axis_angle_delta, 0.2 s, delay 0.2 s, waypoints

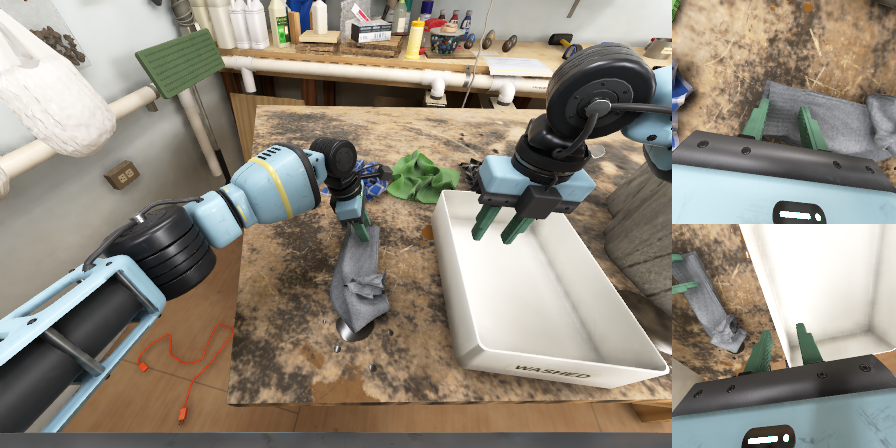R 444 -247 183, 0 1 -100, -17 -99 -1, 34. L 592 -70 26, -5 -37 -93, -99 13 0, 40. Base. Head 0 47. Camera 184 0 483, 68 0 -73, 0 -100 0

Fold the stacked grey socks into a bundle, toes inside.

right position: 0.0 0.0 0.1; rotation: -0.74 -0.07 -0.67 0.7
left position: 0.2 0.0 -1.0; rotation: 0.45 0.73 0.52 0.1
base: 0.0 0.0 0.0
head: 0.0 0.1
